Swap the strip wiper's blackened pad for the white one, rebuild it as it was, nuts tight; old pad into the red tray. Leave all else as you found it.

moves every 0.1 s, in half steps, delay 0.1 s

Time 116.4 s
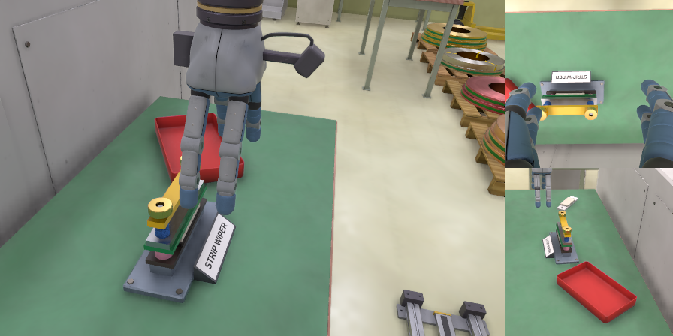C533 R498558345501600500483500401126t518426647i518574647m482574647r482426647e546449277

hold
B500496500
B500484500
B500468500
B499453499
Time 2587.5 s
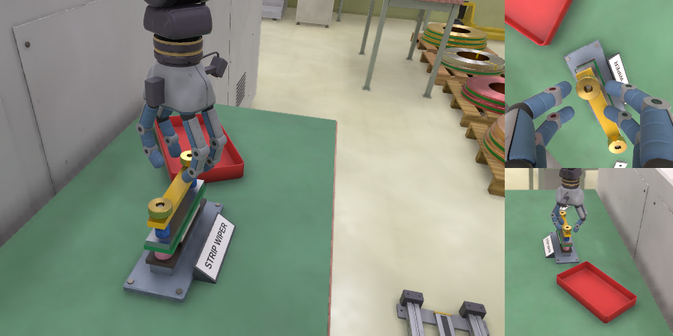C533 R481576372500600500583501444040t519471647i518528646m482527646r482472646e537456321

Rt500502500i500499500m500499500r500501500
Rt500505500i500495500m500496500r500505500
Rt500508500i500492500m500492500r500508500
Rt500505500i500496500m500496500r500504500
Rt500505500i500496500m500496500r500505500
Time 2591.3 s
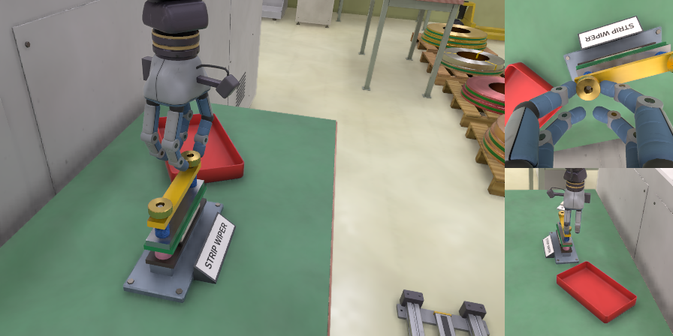C533 R479576377500600500468500405025t519479647i518520646m482512644r482488644e535458325

R498500482500386502500t500508498i501491498m500499500r500501500
R502500484502404502500t500506498i501493498m500501500r500499500
R505500487500428500500i501493498
R503500494500460500500t499507498i501491498
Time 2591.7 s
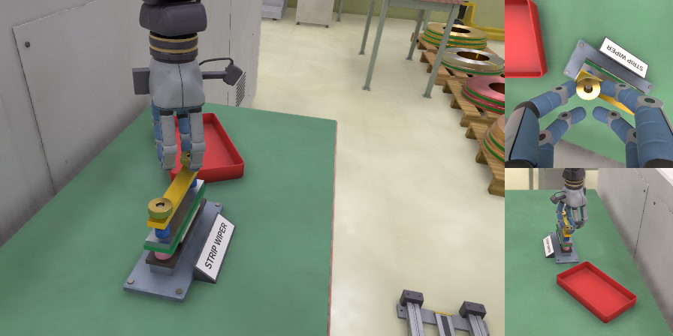C533 R479576374500600500548501412025t519479647i518520646m482512644r482488644e536457322

Rt499508498m500499500r500501500
Rt499509497i501490497m500498499r500502499
Rt500510497i501488496m500496499r500504499
Rt500508498i501491497r500503499
R500500500500506500500t500503499i500497499m500500501r500500501
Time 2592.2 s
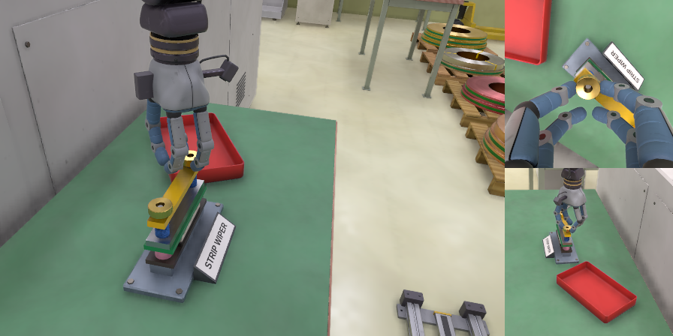C533 R479576373500600500558500418024t519479647i518520646m482510643r482490643e536457322

R500500502500514500500t500499500i500501500m500503501r500497501
R498500504500528500500m500504501
R497500506500544500500t500499500i500501500r500497500
R497500510500570500500t500499500i500501500m500503500r500497500
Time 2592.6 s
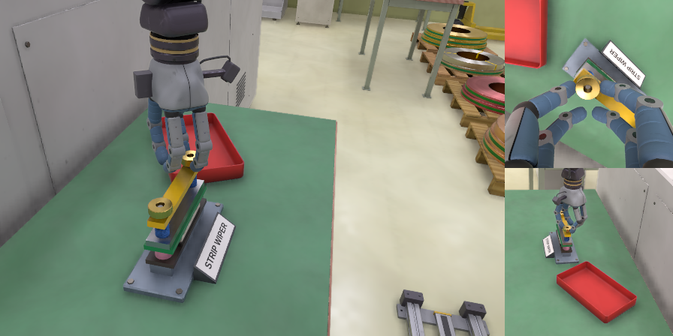C533 R479576374500600500546500411028t519478647i518521647m482512644r482488644e536457323

R498500514498594500500t500497500i500503500m500504500r500496500
R500500516498606498500t500493499i500507500m500510501r500489501
R502500516498608498500t500494500i500506500m500512502r500488502
R506500515500608500500t500497500m500510502r500489502
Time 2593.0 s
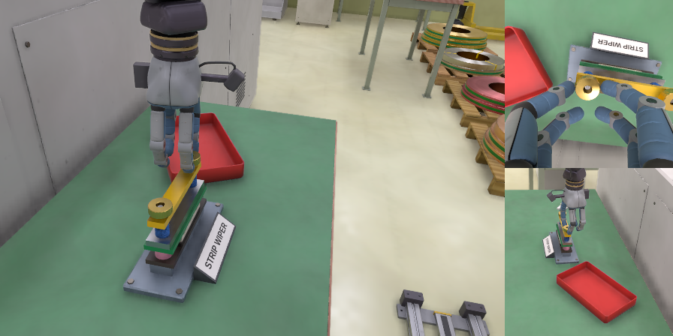C533 R479576377500600500483500401037t519473647i518525647m482519645r482482645e535458324

R508502515500608500500m500507501
R510500513500608500500r500496501
R513502511498610500500t500501500
R515500506498610500500
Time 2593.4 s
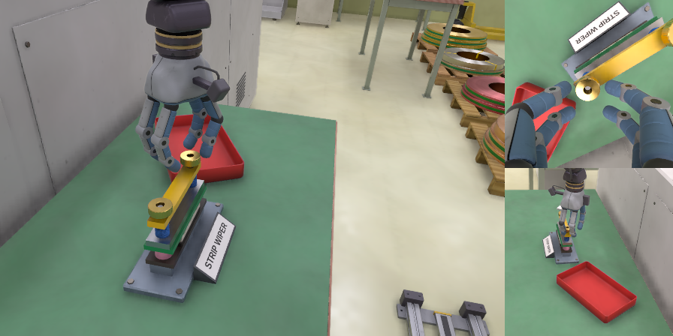C533 R481576379500600500420500440041t519471647i518528647m482527646r482473646e536458326

R515500504498608500500
R516500502500608498500
R518500500500608498500
R516500496500608500500
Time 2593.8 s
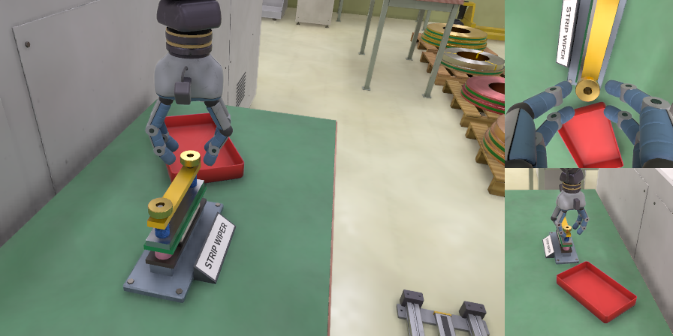C533 R484576380500600500401500512040t519472647i518528647m482528646r482472647e538457325

R515500492500610500500
R513500490498610500500
R509500489498602500500
R505500493500566500500
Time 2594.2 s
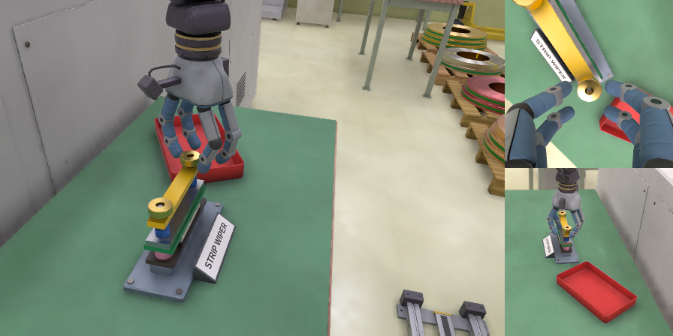C533 R487576379500600500437500578040t519472647i518528647m482528646r482472647e539456324

hold
R502500500500504500500
hold
Rt500503500i500498500m500499501r500502500
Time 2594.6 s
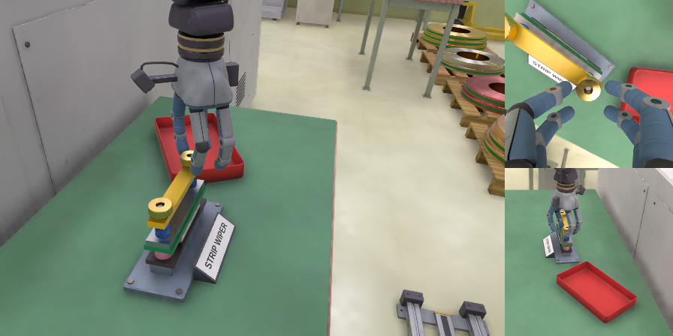C533 R487576378500600500454500589040t519472647i518528647m482528646r482472647e540456324

Rt500506500i500495500m500496501r500505500
Rm500492500
Rt500506500i500495500m500494500r500505500
Rt500505500i500495500m500494500r500505500
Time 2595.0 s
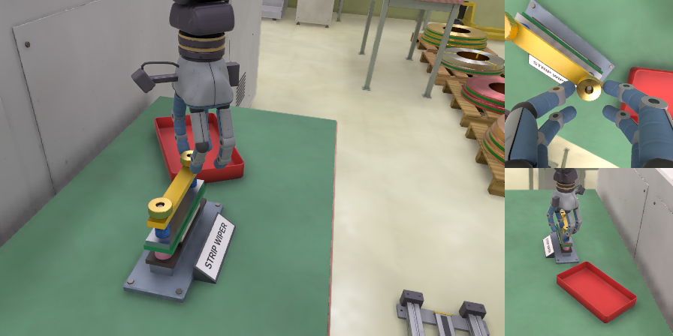C533 R487576378500600500454500589032t519477647i518525647m482525647r482476647e540456324

Ri500495500m500496500r500505500
Rt500504498i500494498m500494498r500505498
Rt500508497i500488496m500489496r500510497
Rt500511495i500484494m500487494r500513495
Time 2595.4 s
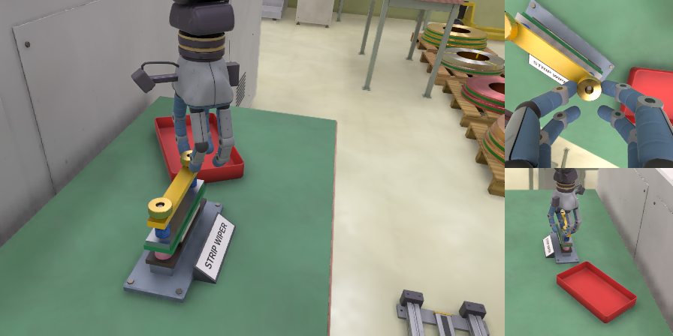C533 R487576378500600500453500588026t519480647i518522647m482517646r482482646e540456324

R498500500500490500500t500512496m500489496
R498500502500478500500t500513496i500483494m500492497r500509497
R495498505500458500500r500504499
R493498507500440500500i500484495m500498500r500502500
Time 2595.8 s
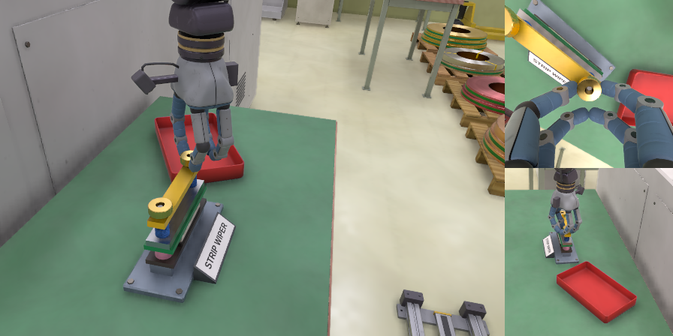C533 R487576378500600500445500583024t519481646i518521646m482506642r482493642e539456324

R489500509500416500500t499510497i500487496m500501501r500499501
R487500510502400502500t499507498i500490497m500504502r500496501
R487498510502390502500t499505498i500493498m500505502r500494502
R485498508502388500500t499505498i500495499m500506502r500493502
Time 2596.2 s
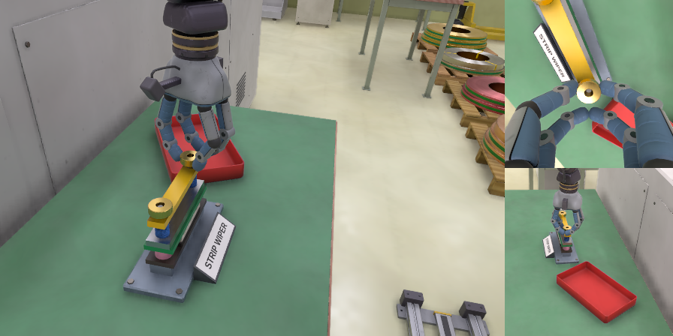C533 R485576379500600500407500537023t520481647i518520646m482508643r482491643e538457325

R484500504502388500500t499504499i500496499m500506502r500494502
R482500500500388500500i500497499
R483500496500388500500t499507498i501494498m500499500r500501500
R485500492500388500500m500499500r500501500
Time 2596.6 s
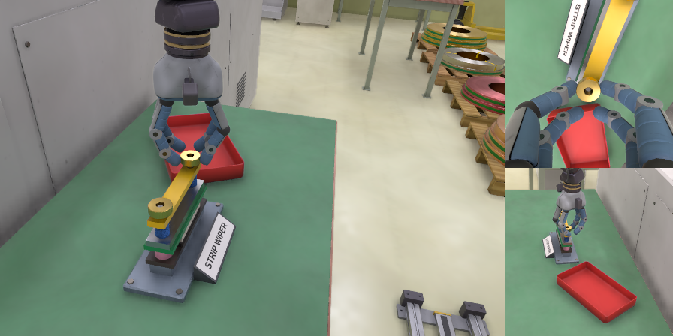C533 R482576380500600500408500461026t519479647i518521647m482514645r482484645e536458326

R487498489502388502500m500498499r500502499
R488500487502388502500i501493498
R490498485502388502500i501493498
R494500483500388500500t499508497i501493498
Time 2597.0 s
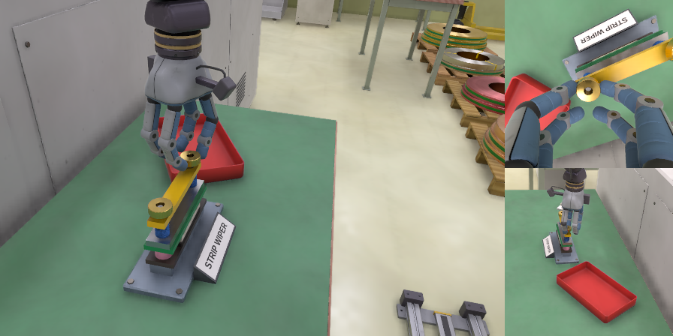C533 R480576378500600500453500412025t519479647i518521646m482512644r482486645e535458325

R500500482500388500500i501492498m500499500r500501500
R502500482500392500500t499509497m500498499r500502499
R504500483500408500500t500510497i501490497m500497499r500503499
R503500488500430500500i501489497m500497499r500503499
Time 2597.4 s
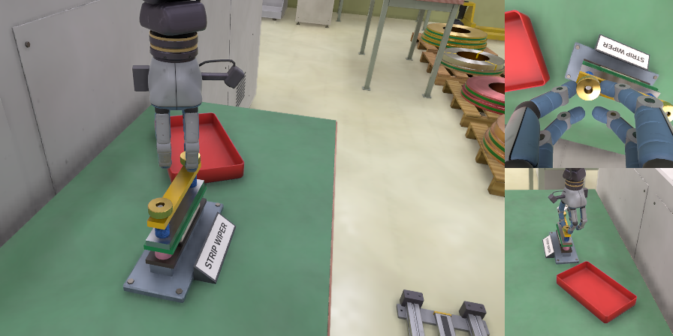C533 R479576374500600500536500407025t519480647i518521646m482511644r482488644e536457323

R501500492500460500500i501489497
Rt499509497i501490497m500499500
Rt499508497i501492497m500501500r500499500
Rt499507498i501493498m500503501r500497501
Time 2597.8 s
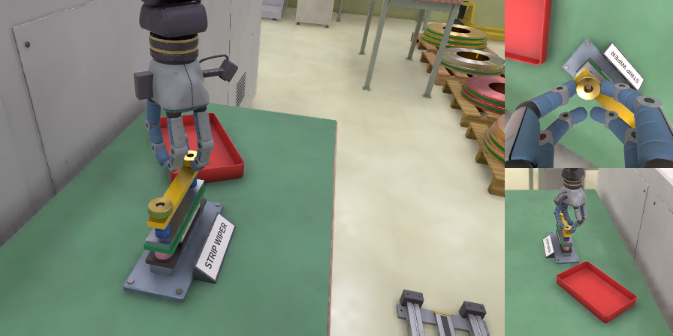C533 R480576373500600500558500419024t519480647i518520646m482510643r482489644e536457322

Rt499505499i501495499
R500500500500506500500t500502499i500498499m500500501r500500501
R500500502500514500500t501500500i500501500m500498499r500502499
R498500504500528500500m500499499r500501499
R497500506500546500500t500499500i500501500
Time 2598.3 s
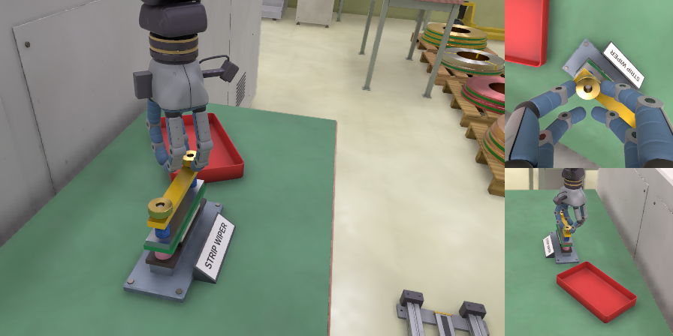C533 R479576373500600500553500415027t519478647i518521646m482510644r482489644e536457322

R497500510500574500500i500501500m500502500r500498500
R498500514498600500500t500497499i500503500m500504500r500496500
R500500518498614500500t500494499i500506500m500511502r500490502
R502500518500616500500t499493499i500507500m500514502r500487502
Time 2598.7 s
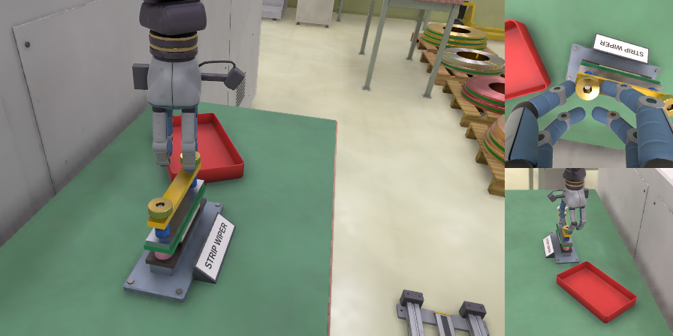C533 R479576376500600500489500401033t519475647i518524647m482513644r482485644e535458324

R506500515500616500500t499496500i500504500m500513503r500488503
R510502515498616500500t499500500m500509502
R514502513498616500500t500501500m500505501r500495501
R515500510498616498500
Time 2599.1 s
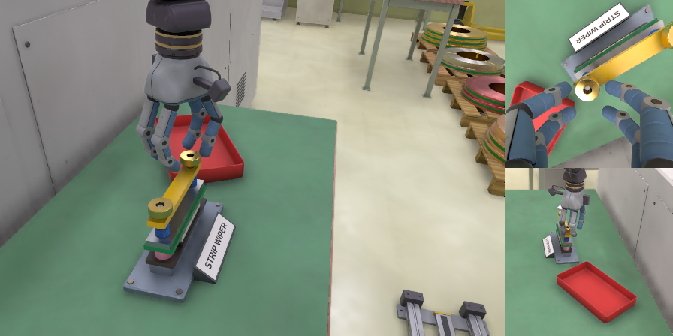C533 R481576379500600500420500439041t518471647i518528647m482526646r482474647e536458326

R515498506500616498500m500502500
R517500504500616500500
R518500500500616500500
R518500496498616500500
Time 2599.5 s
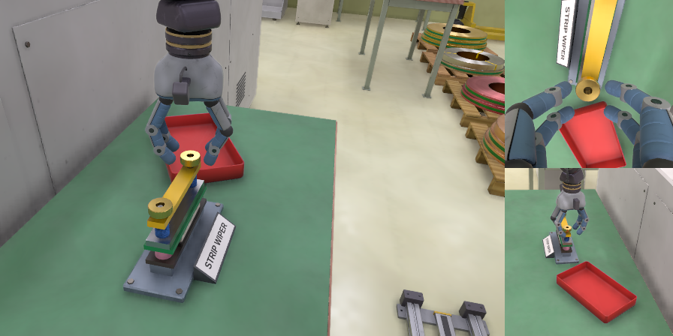C533 R484576380500600500401500516041t518472647i518528647m482528646r482472647e538457325

R515500492498616500500
R515500490500616500500
R511500489500616500500
R508500485498616500500
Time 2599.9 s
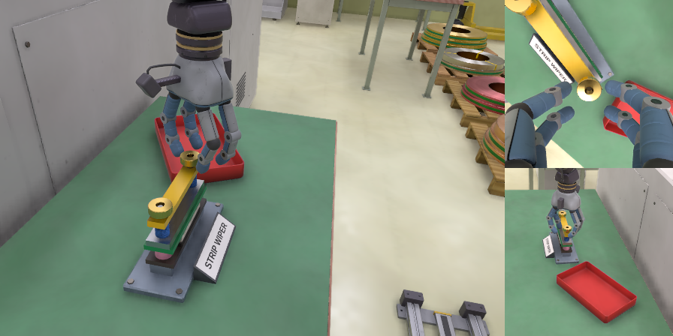C533 R487576378500600501444499583040t518472647i518528647m482528646r482472647e540456324

R506502483498616500500
R502500482498616498500
R498500482500616498500
R496500482500616500500
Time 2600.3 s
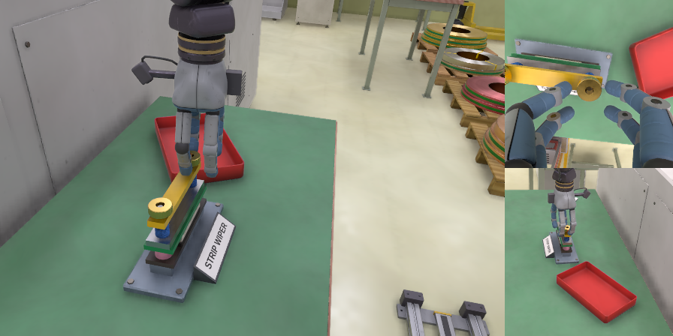C533 R488576375500600500512500599040t518472647i518528647m482528646r482472647e540455323

R492500485500616500500
R488500487498616500500
R487502489498616500500
R485500492498616500500
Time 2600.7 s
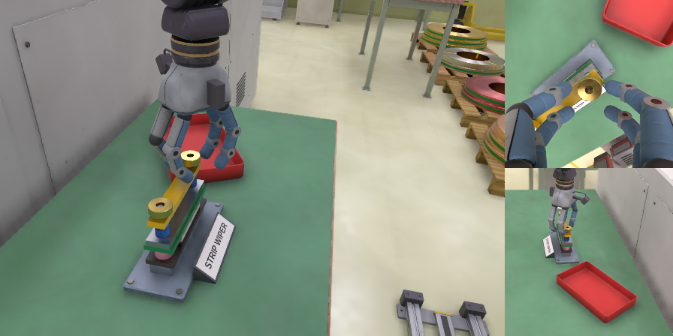C533 R486576372500600500586500551040t518472647i518528647m482528646r482472647e539455321

R483500496500616500500
R482500498500616500500
R482500502500616500500
R484500504498608500500
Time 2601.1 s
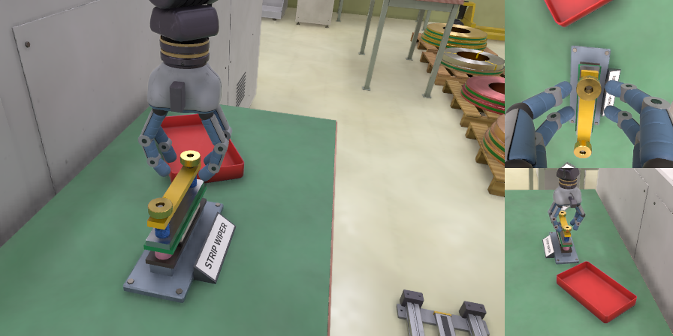C533 R482576372500600500596500473040t518472647i518528647m482528646r482472647e538456321

R490500503498570500500
hold
R500500500500506500500
hold
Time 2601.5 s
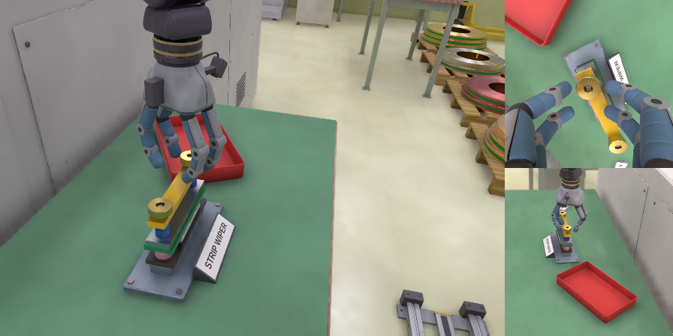C533 R481576372500600500583500445040t518472647i518528647m482528646r482472647e537456322

hold
Rt500502500i500498500m500499500r500502500
Rt500505500i500495500m500495500r500505500
Rt500508500m500492500
Rt500505500i500495500m500495500r500505500
Rt500505500i500495500m500495500r500505500
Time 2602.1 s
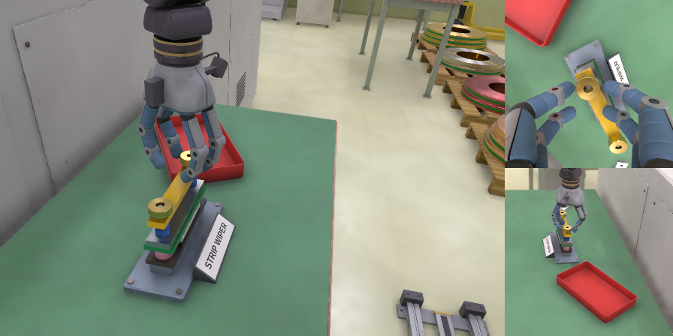C533 R481576372500600500583500444031t518477647i518524647m482523646r482476646e537456322

Rt500499500i500495500m500496500r500505500
Rt500502499i500498499m500498499r500502499
Rt500506498i500492498m500493498r500507498
Rt500512496i500487495m500488495r500512495
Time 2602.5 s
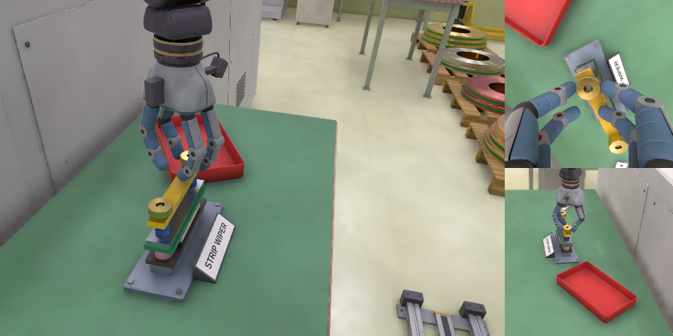C533 R481576372500600500583500444027t518478647i518521647m482519646r482481646e537456321

Rt500512496i500484494m500486495r500513495
R500500500500498500500t500513496i500484494m500489496r500511496
R502500500500490500500i500484494
R504500498500478500500r500503499
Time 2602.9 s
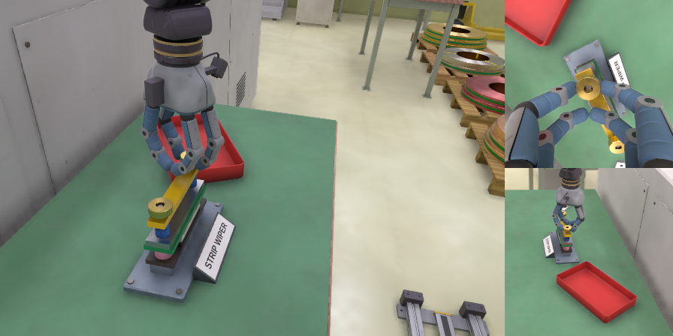C533 R481576372500600500584500445024t518480646i518520646m482506641r482493641e537456322

R506500497500458500500
R510500497502438500500
R514500498502414500500
R516500498502394500500t499511496i500485495m500499500r500501500
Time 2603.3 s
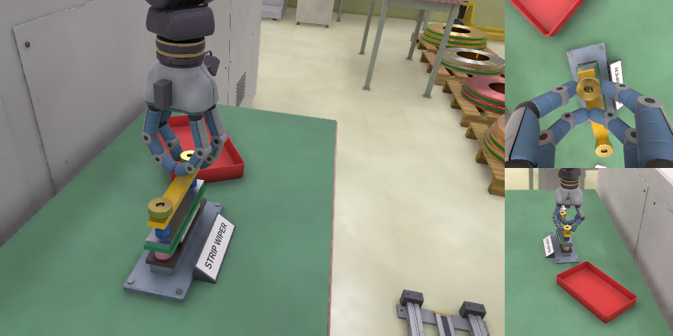C533 R482576372500600500597501476024t519480646i518520646m482506642r482493642e538455321

R516500502500384500500
R516498502500382500500t499511496i500486495r500500501
R515498510500382500500t499509497i500488496m500501501r500499501
R513500511502380500500t499510497i500486496m500500501
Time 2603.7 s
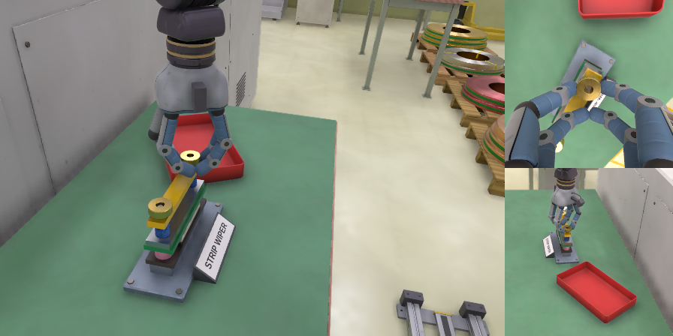C533 R485576372500600500590500544025t519480646i518521646m482507642r482493642e539455321

R510500515502380500500t500509497
R508500515502380500500i501487496m500501500
R504500518500382500500t499506498i501490497m500503501r500497501
R500500518500382500500t499504499i501492498m500506502r500494502
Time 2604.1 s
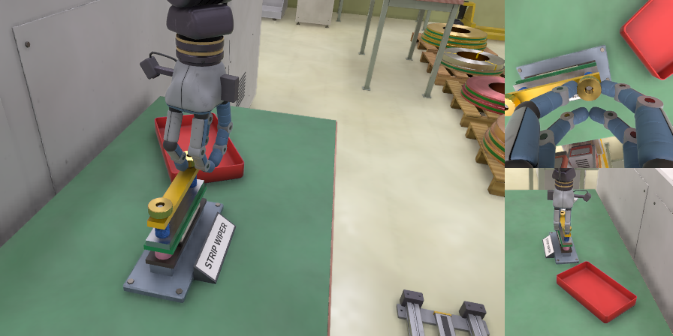C533 R488576375500600500518500598024t519481646i518521646m482508643r482492643e540455322

R500500516500380500500t499505499i501492498
R496500517502380500500t499505499i501493498
R489500513502382500500t500504499i501494499m500503501r500497501
R487500514500382500500i501494498
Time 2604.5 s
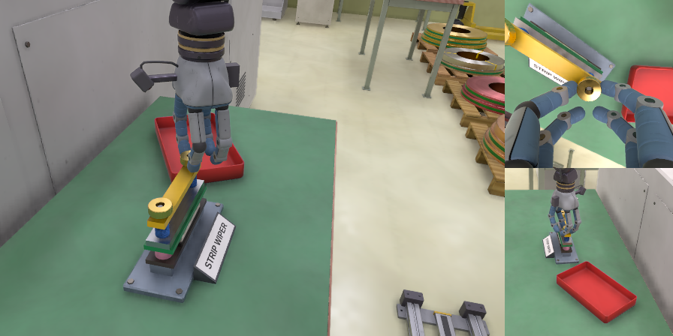C533 R487576378500600500440500580025t519480647i518521647m482513645r482486645e539456324

R485500510500380500500i501494498
R483500508500380500500i501494498
R482500502502382502500t499505498i501493498m500500499r500500499
R482500498502382502500i501494499m500501500r500499500
